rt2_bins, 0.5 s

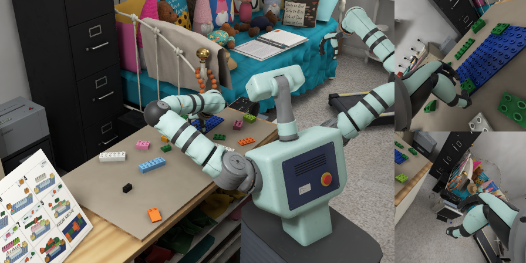R 392 -430 299, 0 0 -100, 100 0 0, 50, tips 13 8 104, 20 70 105, 5 71 105. L 540 108 38, 0 -3 -100, -94 -35 1, 17, tips 14 -19 91, 14 -59 92, 5 -37 62. Base. Camera -896 1015 1092, 72 -46 -53, -54 -84 -1

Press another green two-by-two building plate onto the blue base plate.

0 128 128 128 128 128 128 98 128 128 128 128 128 128 128 128 128 129 129 128 132 129 128 232 129 124 128 129 134 128 128 128 128 128 128 128
